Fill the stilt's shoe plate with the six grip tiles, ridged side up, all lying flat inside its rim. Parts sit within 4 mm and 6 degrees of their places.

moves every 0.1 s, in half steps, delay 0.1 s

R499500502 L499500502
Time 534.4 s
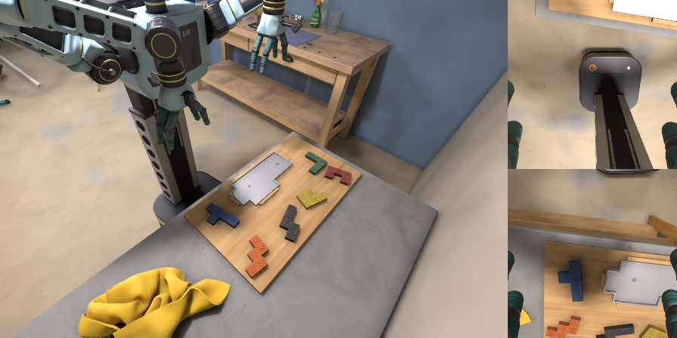C547 R455595376500600500558500581112t519434631i519566631m481566631r481434631e382519363 L513574439500600500442500419111t519566631i519434631m481434631r481566631e523533514

B501497499
B505488496
B511475491
B516463487
B519453484
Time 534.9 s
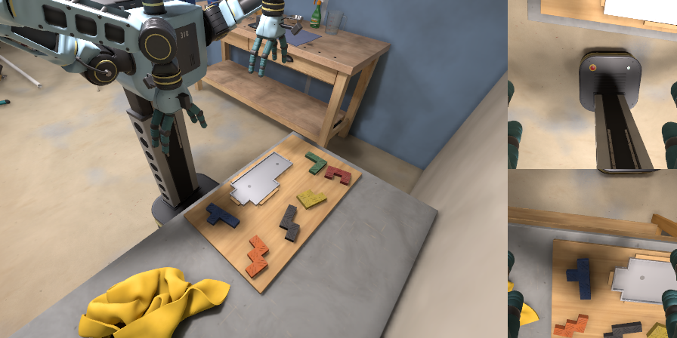C547 R452594370500600499559501580112t519434631i519566631m481566631r481434631e380519359 L511574432499600499441499420111t519566631i519434631m481434631r481566631e523534507

B522446482
B524441480
R497496505 B524439479
L498498506 B523441479
B522446481
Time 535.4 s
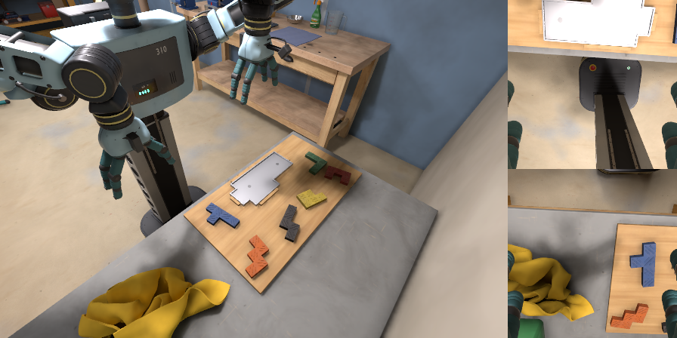C547 R437595335500600500565500576112t519434631i519566631m481566631r481434631e365519332 L500575393500600500435500424111t519566631i519434631m481434631r481566631e517534471

B520453484
B516462487
B511473491
B505486495
hold
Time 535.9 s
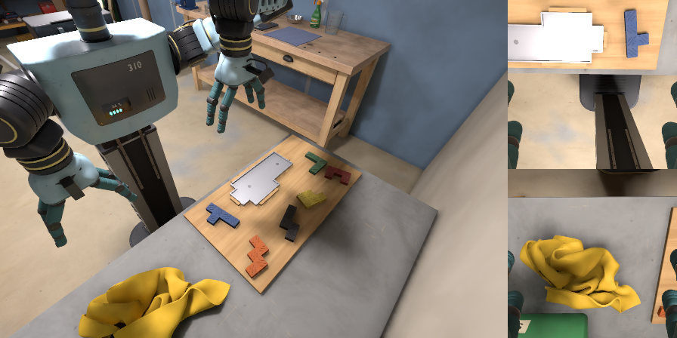C547 R424595311500600501569499573112t519434631i519566631m481566631r481434631e351519310 L490574366500600501432500427111t519566631i519434631m481434631r481566631e511534440

hold
hold
hold
hold
hold
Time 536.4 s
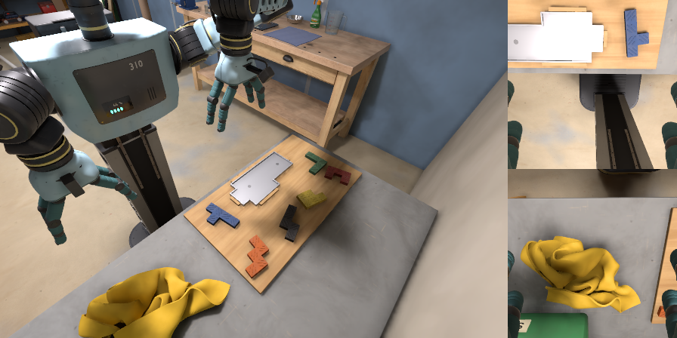C547 R425595313500600500569500573112t519434631i519566631m481566631r481434631e351519310 L491574368500600500431500427111t519566631i519434631m481434631r481566631e511533440

hold
hold
hold
hold
hold
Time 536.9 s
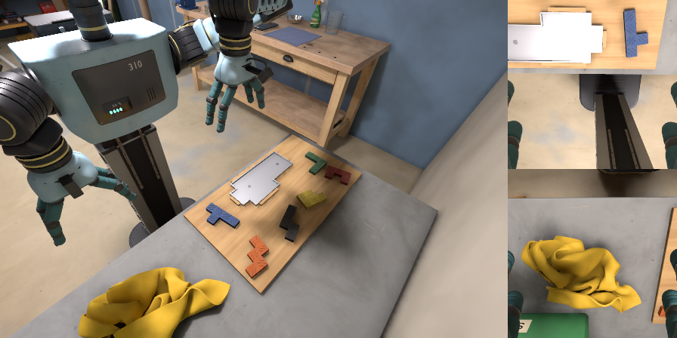C547 R424595312500600500569500573112t519434631i519566631m481566631r481434631e350519310 L490574368500600500431500427111t519566631i519434631m481434631r481566631e511533440

hold
L504498491497496498500
L514498464493488493500e504510469
L530498426486476488500e507524440
L542500386479464484500e509546410
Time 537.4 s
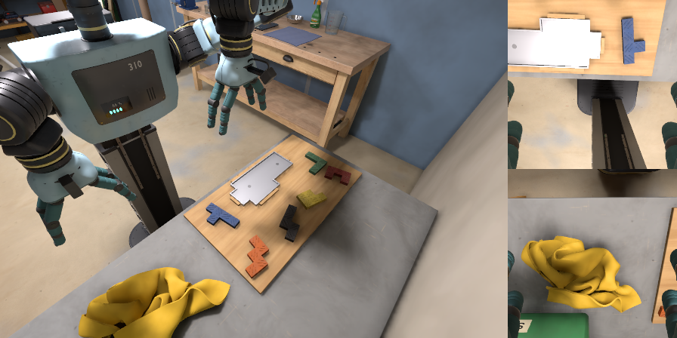C547 R424595313500600500569500573112t519434631i519566631m481566631r481434631e351519310 L492574364502600498435500424111t519566631i519434631m481434631r481566631e511534438

L551508354471448486500e505566388
L555522335467432492500e497592374
L555548330466418501500e483612366
L555582345472406510500e466636370
L549626372481396518500e453646383
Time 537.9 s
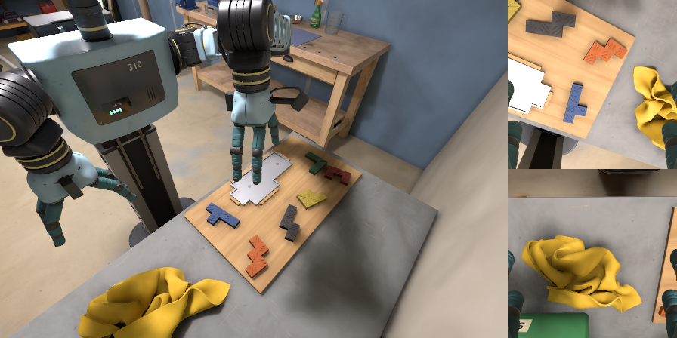C547 R424595312500600500569500573112t519434631i519566631m481566631r481434631e351519310 L504579330511598482475486404111t519566631i519434631m481434631r481566631e511548414

L536666409493394524500e438650401
L517692449507398526500e429642422
L498696484518412524500e428624442
L483676508523430520500e435598464
L477632516521452512500e449566476
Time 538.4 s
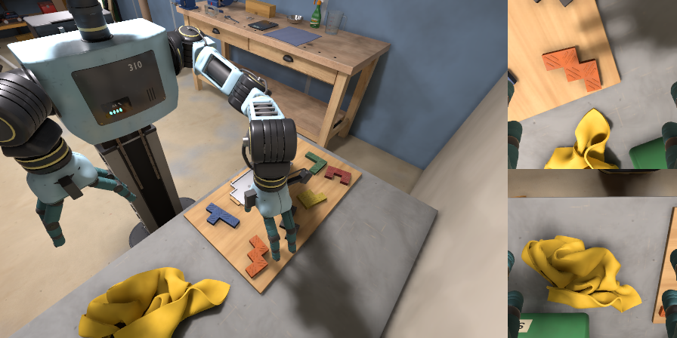C547 R424595312500600500569500573112t519434631i519566631m481566631r481434631e350519310 L509615315503600492548491413111t519566631i519434631m481434631r481566631e497578393

L483576515513474506500e470536487
L491532511506488502500
hold
hold
hold
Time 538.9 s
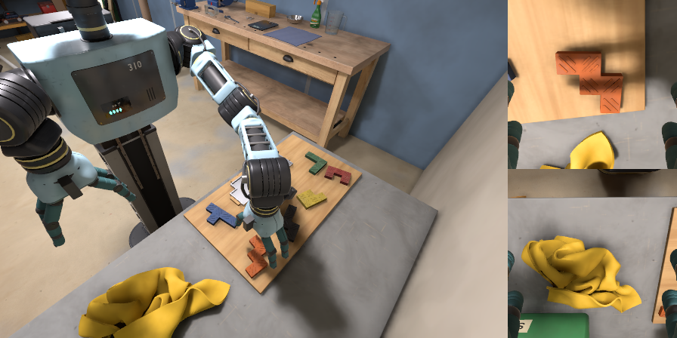C547 R424595312500600500569500573112t519434631i519566631m481566631r481434631e350519310 L506629317500600500562500422111t519566631i519434631m481434631r481566631e491587391

hold
hold
L499498504
L498496506
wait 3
L499524504t500494500i500506500m500506500r500494500
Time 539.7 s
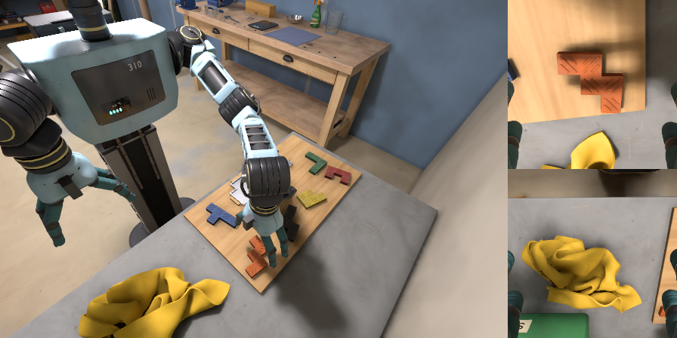C547 R424595312500600500569500573112t519434631i519566631m481566631r481434631e350519310 L506628317500600500562500422111t519566631i519434631m481434631r481566631e491588391

L499550504t500493501i500505501m500505501r500495501e503510507
L498568506t500495502i500508503m500508503r500492503e499520509
L498566506t500496500i500504500m500504500r500496500
L498544506
Lt500499498i500500498m500500498r500500498
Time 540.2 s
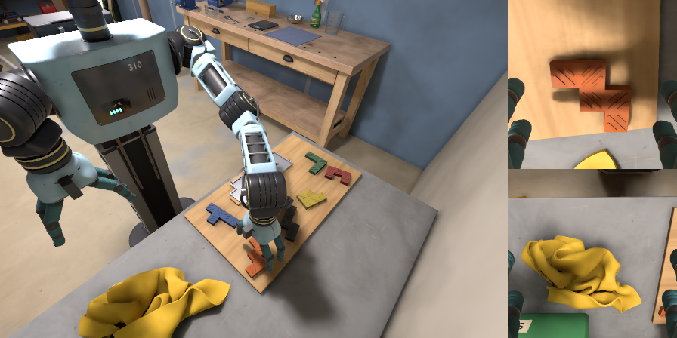C547 R424595312500600500569500573112t519434631i519566631m481566631r481434631e350519310 L506639317500600500562500422100t519558632i519442633m481442633r481558633e491591392

Lt500498499i500502499m500502499r500498499
Lt500497499i500503499m500503499r500497499
L501500503t500496501i500505501m500505501r500495501
Lt500491502i500512502m500512502r500487502
Lt500500501i500501500m500501500r500499500
L499500502t500502499
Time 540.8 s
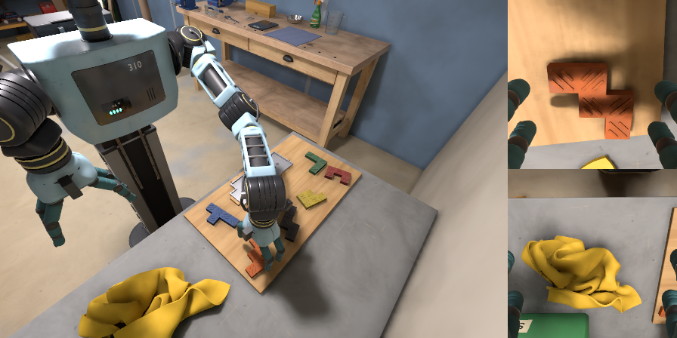C547 R424595312500600500569500573112t519434631i519566631m481566631r481434631e350519310 L506641317500600500562500422088t519552632i519447632m481447632r481552632e491592392

L499512502498502499500
L499528504
L499538504
L499538504t500494500i500505500m500505500r500495500
L501528503t500488500i500511500m500511500r500489500
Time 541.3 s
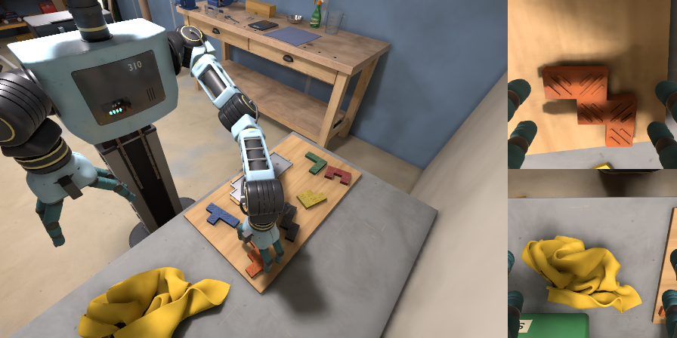C547 R424595312500600500569500573112t519434631i519566631m481566631r481434631e350519310 L506645317500600500562500421092t519554631i519446631m481446631r481554631e490593393

L501516503t500488500i500511500m500511500r500489500
Lt500488500i500511500m500511500r500489500
Lt500488500i500498500m500511500r500502500
L498500503t500488500i500497500m500511500r500503500
Lt500488500m500511500
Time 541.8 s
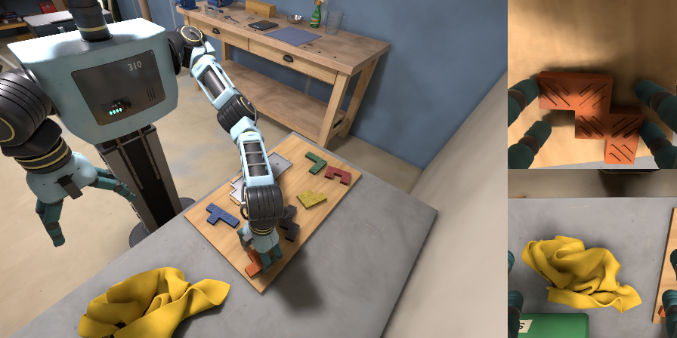C547 R424595312500600500569500573112t519434631i519566631m481566631r481434631e350519310 L506649317500600500562500421067t519535631i519452631m481462631r481548631e489594393

Lt500488500m500512500
Lt500488500m500512500
Lt500489500m500513500
Lt500495500m500512500
Lt500501500m500503500
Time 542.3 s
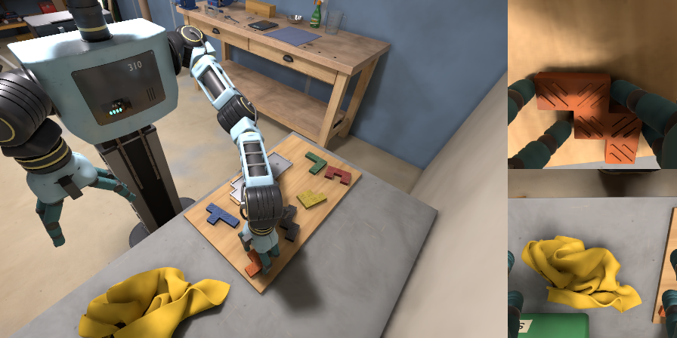C547 R424595312500600500569500573112t519434631i519566631m481566631r481434631e350519310 L506649317500600500562499421052t519518631i519450631m481478632r481549631e489594393

L501496503t500496499i500509501m500505498r500493501
L501480503t500491497i500515501m500510496r500486501
L499460504499502502500t500487495i500519500m500515494r500481500
L497446512499514502500
L493444524500532500500t500489496
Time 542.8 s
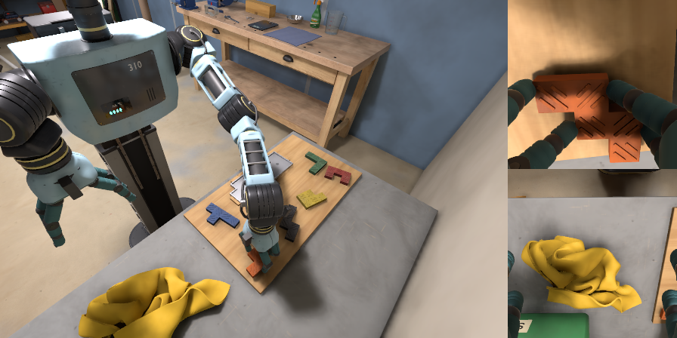C547 R424595312500600500569500573112t519434631i519566631m481566631r481434631e350519310 L506646317500600499561499421050t519517631i519451631m481481631r481547632e490593393

L491456539500560500500t500490496i500519500m500515494r500484500
L488472554502584501500
L485488567502602501500
L481496572502612501500e537524563
L482498574502616501500e536520565
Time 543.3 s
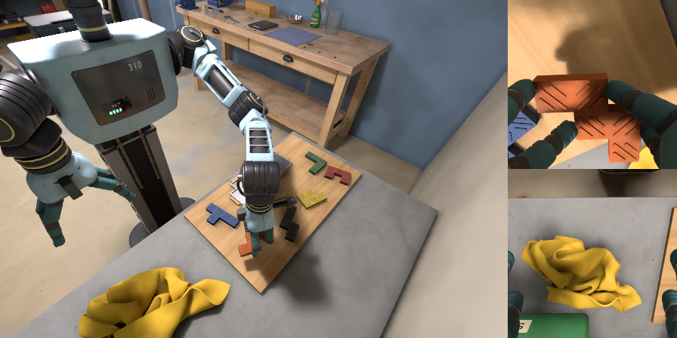C547 R424595312500600500569500573112t519434631i519566631m481566631r481434631e350520310 L504638325500600499520499402049t519517631i519451631m481481631r481547632e498595401

L480498573502618501500e541502568
L482500574502618501500e544490568
L479500575502618501500
L479502575503618502500
L479500575503618502500
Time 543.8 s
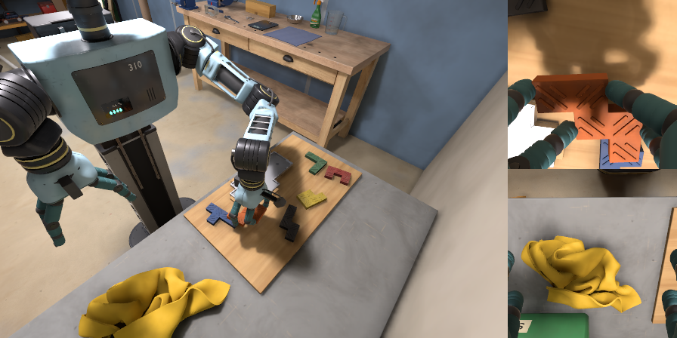C547 R424595312500600500569500573112t519434631i519566631m481566631r481434631e350520310 L500638341501600499437500422049t519517630i519451631m481481631r481547632e507596416

L482500574502618501500
L482500574501618503500
L480500573501618503500
L480500573502616501500
L481506569502610501500
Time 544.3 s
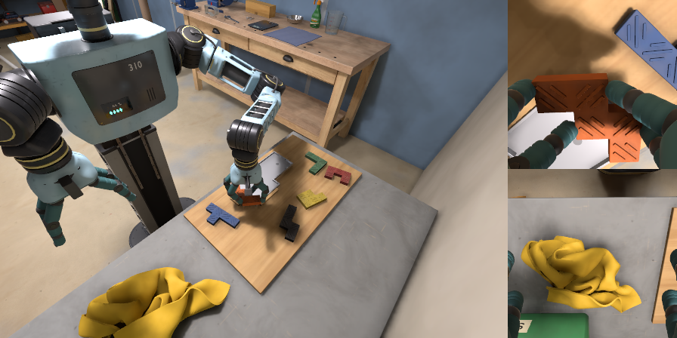C547 R424595312500600500569500573112t519434631i519566631m481566631r481434631e350520310 L496638357500600499400500500049t519517630i519451631m481481631r481547632e513594431

L482514563502600501500
L487520549503580502500
L491524535501556503500
L494526520501532503500
L496526509
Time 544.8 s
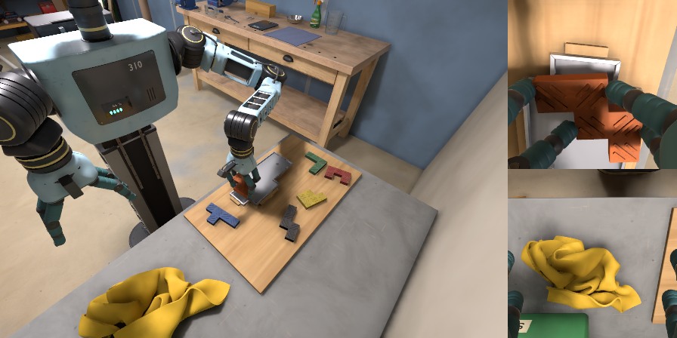C547 R424595312500600500569500573112t519434631i519566631m481566631r481434631e350520310 L493641369499600500425500566049t519517630i519451631m481481631r481547632e515592443

L498518503
L499510502
hold
hold
Lt500491497m500514495
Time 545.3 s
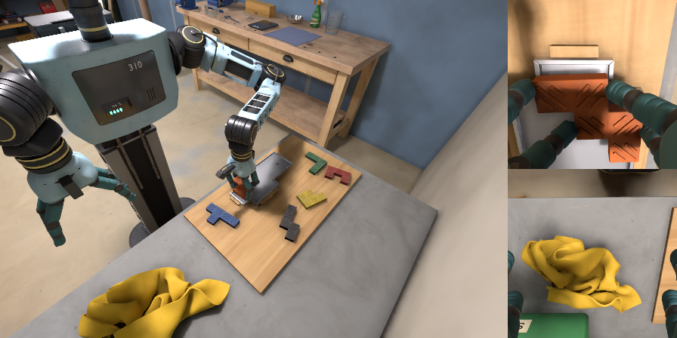C547 R424595312500600500569500573112t519434631i519566631m481566631r481434631e351520310 L492645370498600500427499569050t519517631i519451631m481481631r481547632e514592443

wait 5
L497502498501504498500
L495504497501508498500
L495506497501508498500
L496506499
L497506501
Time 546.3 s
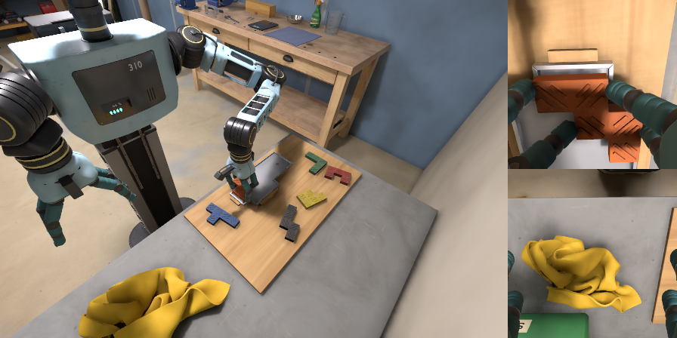C547 R424595312500600500569500573112t519434631i519566631m481566631r481434631e351520310 L492646369499600501430499571050t519517631i519451631m481481631r481547632e514593442

L499508502
L497506501
L496506502
hold
hold
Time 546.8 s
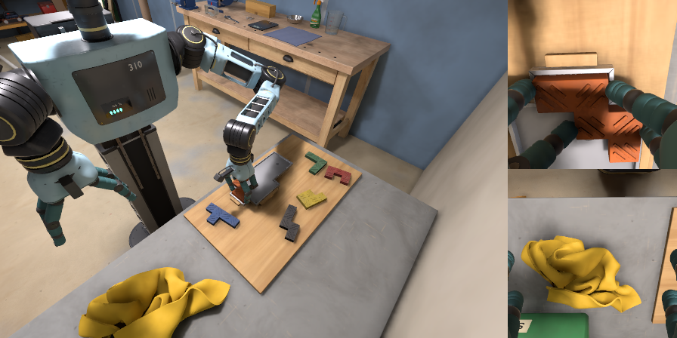C547 R424595312500600500569500573112t519434631i519566631m481566631r481434631e351520310 L492647369499600501430499572050t519517631i519451631m481481631r481547632e514593442

hold
L499500502t500493498i500514500m500511496r500489500
Lt500498499i500505500m500504499r500496500
Lt500501500i500499500m500499500r500501500
L499498502t500503500i500497500m500497500r500503500
L499480502t500505500i500495501m500495500r500505501
L501462503t500499500i500503500m500503499r500498500
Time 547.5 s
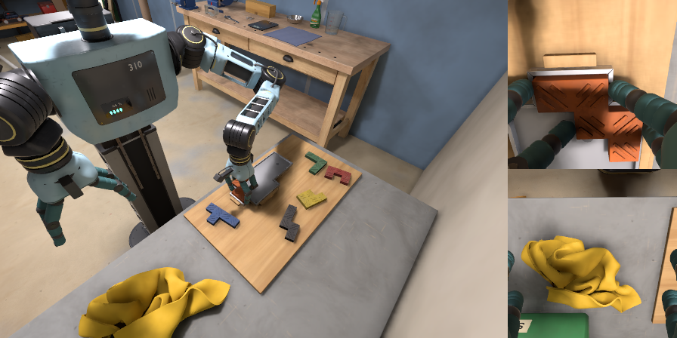C547 R424595312500600500569500573112t519434631i519566631m481566631r481434631e351520310 L492647369499600501430499572055t519520631i519449631m481478631r481549632e514593442

L514448512498490499500t500500499i500512501m500505498r500489500
L532446521498478499500t500495498i500519500m500512496r500481500
L560452540498458499500t500507500i500506499m500494500r500495499
L583464555500442500500i500509499r500490499
L605480570500428500500i500511499r500489499
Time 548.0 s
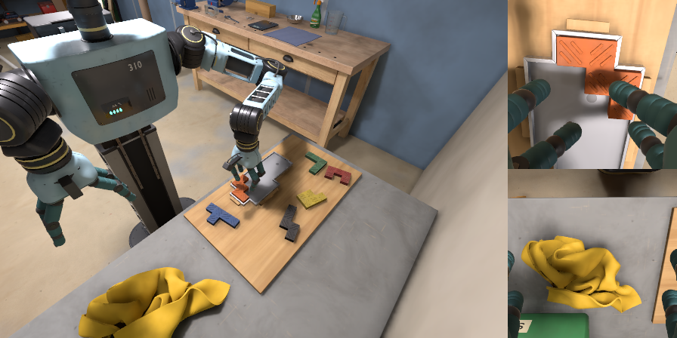C547 R424595312500600500569500573112t519434631i519566631m481566631r481434631e350520310 L498637373500600499420500559045t519522630i519460632m481481630r481539632e515589446

L613492575501422498500i500512500m500495501
L618498578501418498500t500498500i500502500m500502500r500498500
L618498578501418498500t500493499i500505499m500509498r500495499
L618498578500418500500t500499500m500501500r500497500
L618498578501418498500t500503501i500504500m500496501r500497500
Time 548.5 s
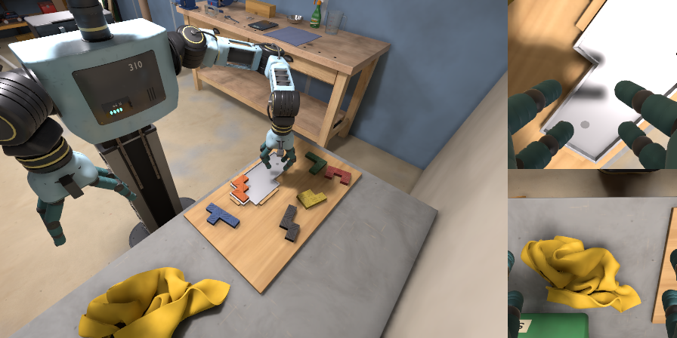C547 R425595312500600500569500573112t519434631i519566631m481566631r481434631e350520310 L527635391500600500400500497034t519522630i519472631m481479630r481527631e513581467

L617498577501418498500
L615498576501420498500
L610500573501424498500
L599504568501430498500
L577512554501444498500
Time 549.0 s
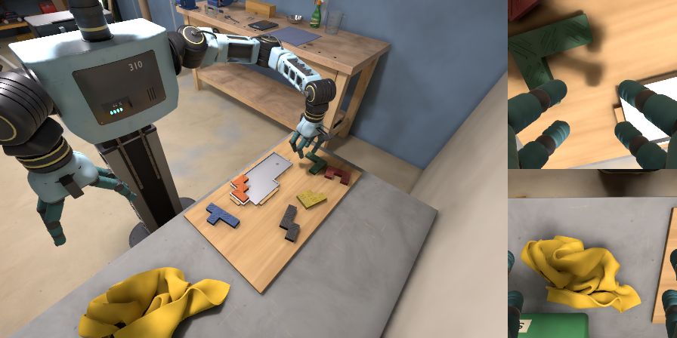C547 R425595312500600500569500573112t519434631i519566631m481566631r481434631e350520310 L550635406499600500416499445037t519527631i519473631m481474631r481526631e512578472

L552518537501460498500
L528524519
L510526507
L500518500
L497508501499500497500
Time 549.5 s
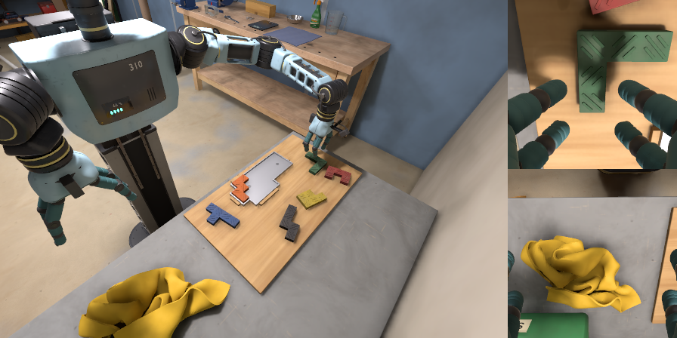C547 R425595312500600500569500573112t519434631i519566631m481566631r481434631e350520310 L559640412499600500431500428037t519527631i519473631m481474631r481526631e512579471

hold
L497500501
hold
hold
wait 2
L496498499
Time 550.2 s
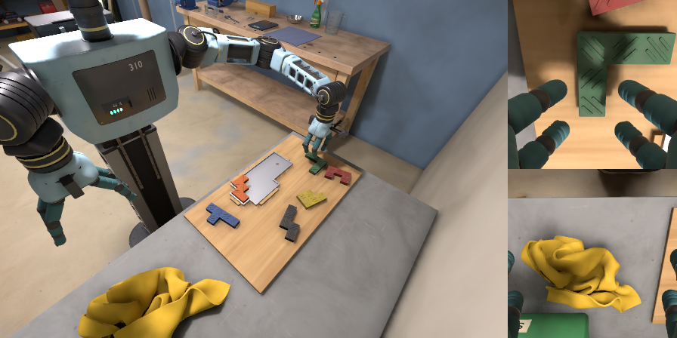C547 R425595312500600500569500573112t519434631i519566631m481566631r481434631e351520310 L559641412500600500431500428037t519527631i519474631m481474631r481526631e512579472

hold
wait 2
L499514502
L499530502
L499540502
L499538502500498500500t500493500i500506500m500507500r500494500
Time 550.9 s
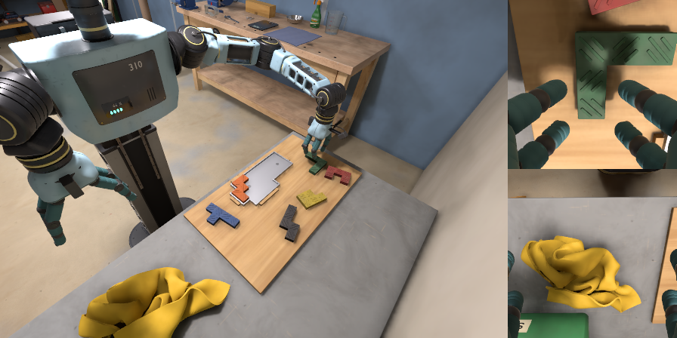C547 R425595312500600500569500573112t519434631i519566631m481566631r481434631e351520310 L559643412500600500431500428037t519527631i519474631m481474631r481526631e511580471

L497528501t500497500i500502500m500503500r500498500
L497516501t500494498i500508498m500509498r500492498
Lt500494500i500505500m500506500r500495500
Lt500495500
Lt500501500i500499500m500501500r500501500
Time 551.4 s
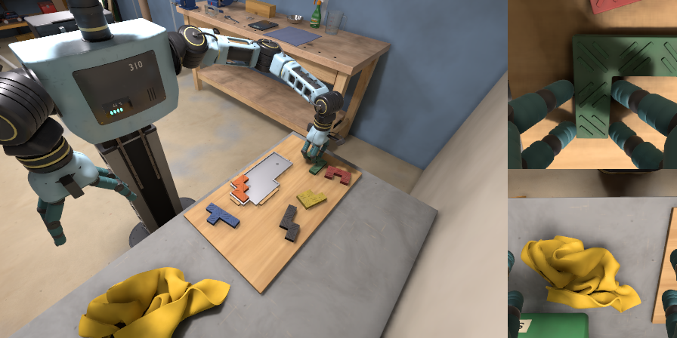C547 R425595312500600500569500573112t519434631i519566631m481566631r481434631e351520310 L559649412500600500432500427024t519520631i519479631m481480631r481521631e511582471

Lt500497498i500506498m500507497r500494498
Lt500493497i500513496m500514495r500488496
L497496501t500490497i500516495m500516494r500484495
L497478501i500514495
L496460499500498500500t500491497
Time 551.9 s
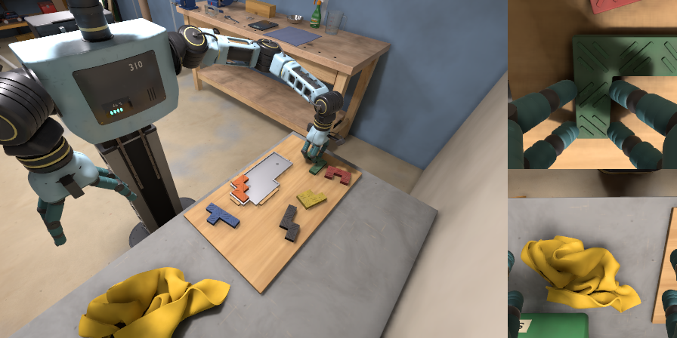C547 R425595312500600500569500573112t519434631i519566631m481566631r481434631e351520310 L559649412500600500432500427022t519519630i519481630m481482631r481520630e511582471

L489446495500486500500
L481444490500470500500
L466456480500446500500
L455472470500424500500
L442488464500406500500
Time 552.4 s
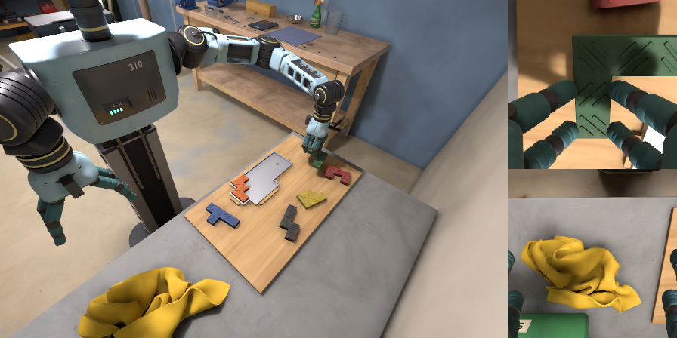C547 R425595313500600500569500573112t519434631i519566631m481566631r481434631e351520310 L556639410500600500449500414022t519519630i519481630m481481631r481519630e511579472

L437496461500396500500
L434498461500392500500
L436498460500390500500
L436498460499390502500
L436498460499390502500
